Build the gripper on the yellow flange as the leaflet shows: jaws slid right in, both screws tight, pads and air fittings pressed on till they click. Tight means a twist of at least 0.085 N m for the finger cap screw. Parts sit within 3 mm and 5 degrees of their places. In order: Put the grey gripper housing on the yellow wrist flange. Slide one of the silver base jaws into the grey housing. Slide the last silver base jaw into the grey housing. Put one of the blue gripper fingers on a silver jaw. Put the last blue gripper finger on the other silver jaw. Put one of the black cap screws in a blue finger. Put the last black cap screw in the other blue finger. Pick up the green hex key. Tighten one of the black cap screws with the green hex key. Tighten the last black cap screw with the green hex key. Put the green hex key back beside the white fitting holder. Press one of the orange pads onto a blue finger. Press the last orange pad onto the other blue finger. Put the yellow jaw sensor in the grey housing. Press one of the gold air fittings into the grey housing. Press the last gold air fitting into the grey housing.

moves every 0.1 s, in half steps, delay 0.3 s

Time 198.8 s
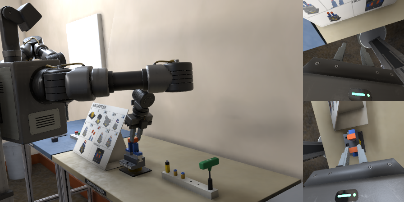C507 R476588587475591534581500559024e522516510 L390569633500600500509500400043e349475670

R500510500
hold
hold
R501506499
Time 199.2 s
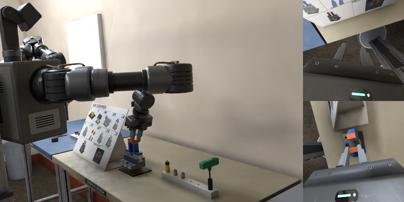C507 R476589587475591534581500559024e522517510 L390569633500600500509500400043e349474670

R501502499500500500514
R500502500499500499512
hold
R500500500
hold
R500494500
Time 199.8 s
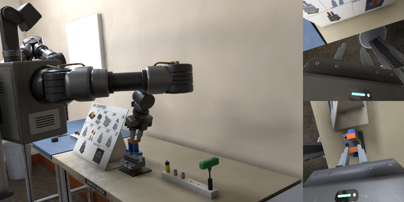C507 R476589587475591534581500559032e522517510 L390570633500600500509500400043e349475670

R500488500
R500480500
R501472499500498500503
R508448494499488499500
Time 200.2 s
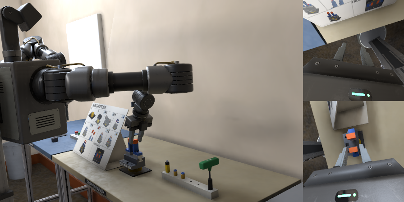C507 R476589587476591534581500559036e522517510 L390569633500600500509500400043e349474670

R519428485496472496500
R541436469489446488496e497440500
R561468452485420481500e495434509
R576506444486404477500e489434522
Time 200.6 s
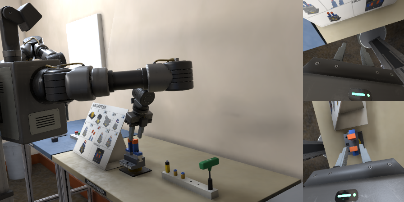C507 R477584586475591533579500561037e522514510 L390569633500600500509500400043e349475670

R583528445487400475500e489434525
R586546445493400472500e490456523
R586554445497400470500e494480516
R583562445501400469500
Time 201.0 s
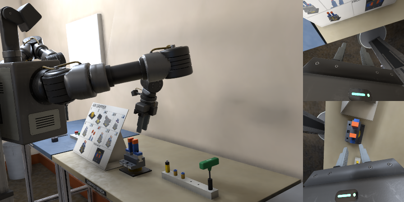C507 R487576579474595514545499589033e521502510 L390569633500600500509500400043e348475670

R578568449504404471503
R557570457507420477500
R535570467506440484500
R513552479504468490496
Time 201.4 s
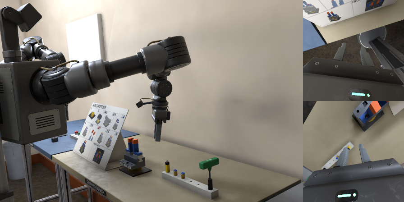C507 R503585569488599499481499598033e520497513 L390569633500600500509500400043e348475670

R499532489
R494514498501498499500
R496510499500500500506
hold
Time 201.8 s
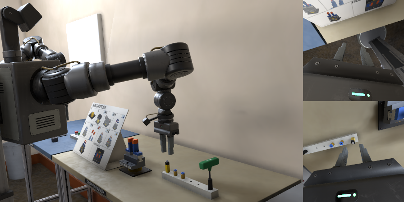C507 R511598562499600500442500582036e521503509 L390569633500600500509500400043e348475670

hold
hold
hold
hold
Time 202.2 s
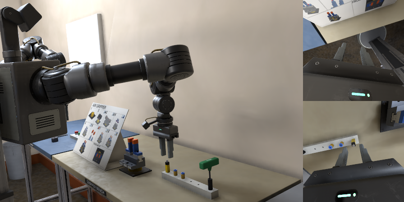C507 R510600562500600500442500581033e521505509 L390569633500600500509500400043e348475670

hold
R499514499
R497530500
R497542500500502500500
R499542499
R499532499
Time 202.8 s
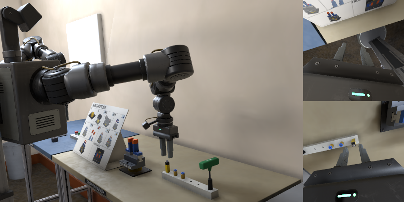C507 R510601562500600500442500581032e521505509 L390569633500600500509500400043e348475670

R499518499e501504501
R500506500
hold
hold
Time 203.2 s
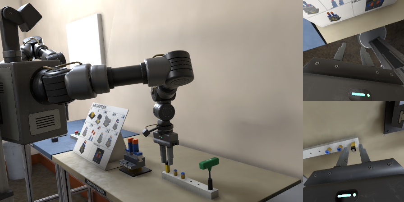C507 R510608562500600500443500582032e521509510 L390569633500600500509500400043e348475670

R500500500500500500468
hold
hold
hold
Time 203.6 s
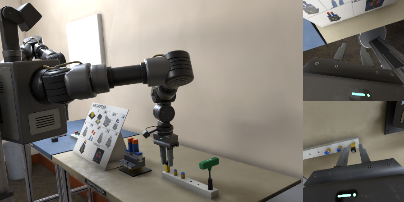C507 R510609562500600500443500582032e521509511 L390569633500600500509500400043e349475670

hold
hold
hold
R500494500
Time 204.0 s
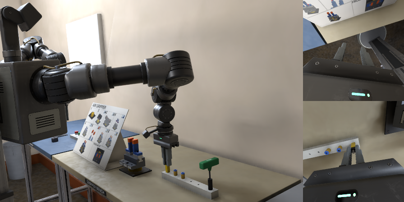C507 R510609562500600500443500582012e521509511 L390569633500600500509500400043e349475670

R500486500
R500474500
R496466499
R474458490
R447456485
R414454491
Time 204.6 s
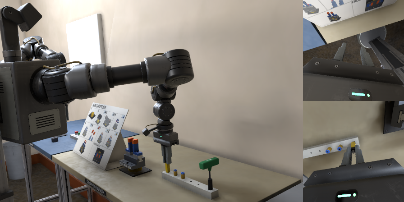C507 R510606562500600500443500582012e521508510 L390569633500600500509500400043e349475670

R394456508e494466543
R384460528e487464582
R382468543e479464605
R384476555e469470622
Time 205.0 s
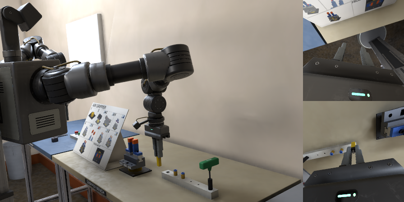C507 R499598560501600500443500582012e521504509 L390569633500600500509500400043e349475670

R388484563
R401496575
R421508583501500501500
R462522576
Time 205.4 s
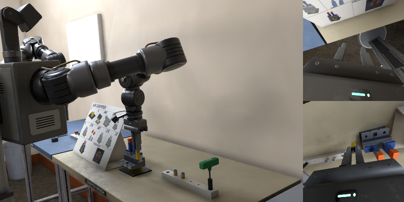C507 R477592568501600500443500582012e517497527 L390570633500600500509500400043e348475670

R498530557
R515532532
R511526512
R504518501
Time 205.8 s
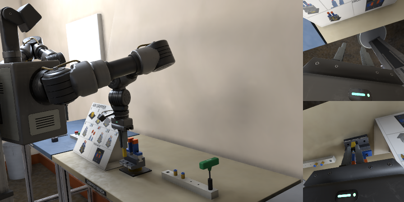C507 R465594583500600500443500582012e509498549 L390569633500600500509500400043e348475670

R499512499
hold
hold
hold
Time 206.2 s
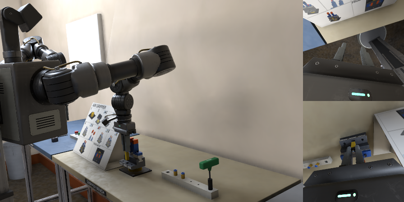C507 R467599585500600500443500582012e508502551 L390569633500600500509500400043e348475670

hold
hold
hold
R500502500
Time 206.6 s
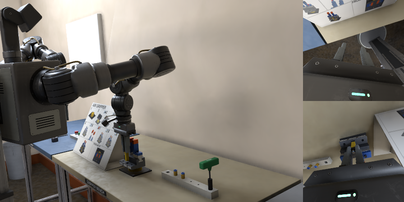C507 R467599585500600500443500582012e509503551 L390569633500600500509500400043e348475670

R501506499499502499500
R503510497
R501512499
R500512500501500499500
R500512500
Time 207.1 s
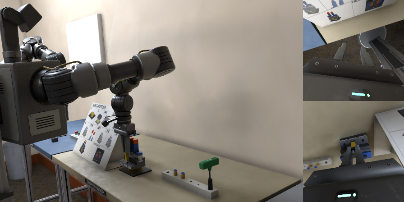C507 R467600585500600500443500582012e509503551 L390569633500600500509500400043e348475670

R500512500
R500512500
R500514500e500504503
R501514499
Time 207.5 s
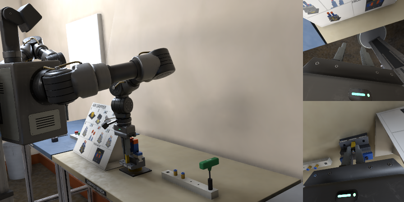C507 R467602585501600500443500582012e508505552 L390569633500600500509500400043e348475670

R501510499
hold
R500504500
hold
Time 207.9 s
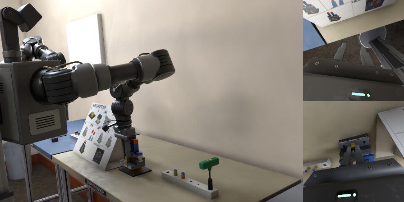C507 R467605585501600500443500582012e508506552 L390569633500600500509500400043e348475670

hold
R500502500
R500502500500500500515
R500502500500500500513
hold
R500498500
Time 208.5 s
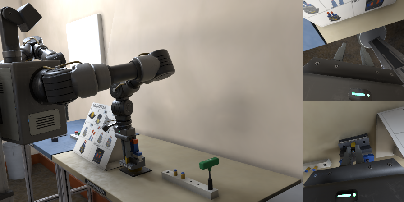C507 R467605585501600500443500582012e508506552 L390569633500600500509500400043e348475670

hold
R500492500
R500486500
R500474500
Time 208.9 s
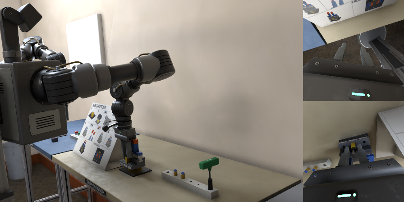C507 R467605585501600500443500582025e508507552 L390569633500600500509500400043e348475670

R498462496500498500505
R490444478499488501500
R486434456496474504503
R513444431489440509500
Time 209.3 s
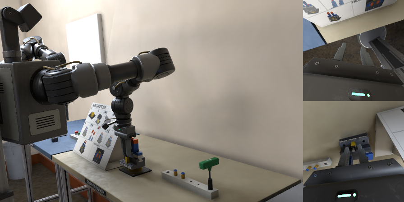C507 R467602585501600500443500582025e508505552 L390569633500600500509500400043e348475670

R550466416484408512500e533470414
R587496414478388513500e535492416
R607516421475384510500e524500436
R622532429473382506500e512506465
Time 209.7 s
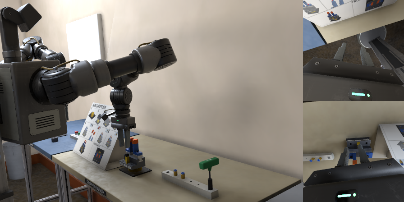C507 R467591576498600496424501565028e510497546 L389569633500600500509500400043e348475670

R629538436473384500500e503492484
R638544443477394496506e503498487
R639548452480410493500e506512487
R624548468487436494500e510522482
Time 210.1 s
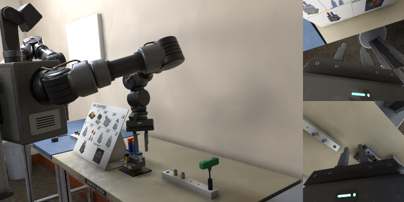C507 R488594561501598480400500496028e515496532 L390569633500600500509500400043e348475670

R598542483493462493500
R558530492498484496497
R524518494500494497500
R505510494
